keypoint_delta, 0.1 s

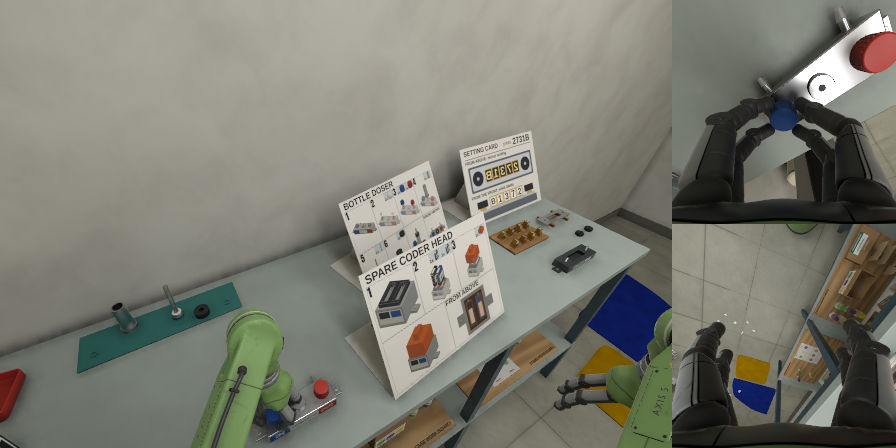R 491 626 249, 0 100 0, -78 0 63, 126, tips 18 -74 147, 18 74 147, -18 74 147, -18 -74 147. L -127 682 290, 0 100 0, 98 0 -18, 21, tips 18 18 147, 18 -19 147, -18 -19 147, -18 18 146. Base. Head 4 36. Camera 1595, 0 59 81, 100 0 0

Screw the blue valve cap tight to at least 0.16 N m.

R500500500i500500500m500500500r500500500 L500500500490500502510500498t500496500i500506500m500504500r500496500 B500500500
